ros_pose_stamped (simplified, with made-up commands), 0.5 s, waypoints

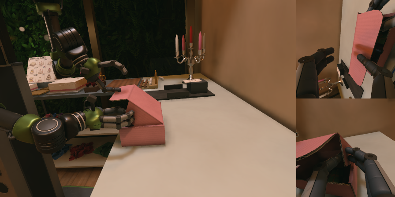R 520 -104 118, 94 34 -8, 33 -93 -16, 0, tips 0 -7 145, 12 7 146, -12 11 146. L 470 -3 217, 89 9 -44, -43 -5 -90, 56, tips 0 37 145, 12 -36 146, -12 -36 147. Base. Camera 671 -584 331, -16 94 -31, 99 14 -8
right_pose: {position: {x: 0.5204, y: -0.1043, z: 0.1181}, orientation: {x: -0.732, y: -0.071, z: -0.656, w: 0.170}}
right_gripper: {position: 0.0000}
right_thumb: {thumb_x: 0.0000, thumb_y: -0.0074, thumb_z: 0.1448}
right_index: {index_x: 0.0115, index_y: 0.0070, index_z: 0.1461}
right_middle: {middle_x: -0.0115, middle_y: 0.0111, middle_z: 0.1461}
left_pose: {position: {x: 0.4700, y: -0.0029, z: 0.2171}, orientation: {x: -0.631, y: 0.565, z: -0.356, w: 0.393}}
left_gripper: {position: 0.0564}
left_thumb: {thumb_x: 0.0000, thumb_y: 0.0374, thumb_z: 0.1452}
left_index: {index_x: 0.0115, index_y: -0.0361, index_z: 0.1464}
left_middle: {middle_x: -0.0115, middle_y: -0.0362, middle_z: 0.1466}
base: {forward: 0.0000, left: 0.0000, turn_left: 0.000}

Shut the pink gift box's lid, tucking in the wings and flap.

right_pose: {position: {x: 0.5157, y: -0.1063, z: 0.1181}, orientation: {x: -0.731, y: -0.072, z: -0.657, w: 0.170}}
right_gripper: {position: 0.0018}
right_thumb: {thumb_x: 0.0000, thumb_y: -0.0092, thumb_z: 0.1443}
right_index: {index_x: 0.0115, index_y: 0.0093, index_z: 0.1464}
right_middle: {middle_x: -0.0115, middle_y: 0.0132, middle_z: 0.1462}
left_pose: {position: {x: 0.4716, y: 0.0009, z: 0.2199}, orientation: {x: -0.629, y: 0.568, z: -0.358, w: 0.392}}
left_gripper: {position: 0.0572}
left_thumb: {thumb_x: 0.0000, thumb_y: 0.0380, thumb_z: 0.1452}
left_index: {index_x: 0.0115, index_y: -0.0364, index_z: 0.1464}
left_middle: {middle_x: -0.0115, middle_y: -0.0366, middle_z: 0.1466}
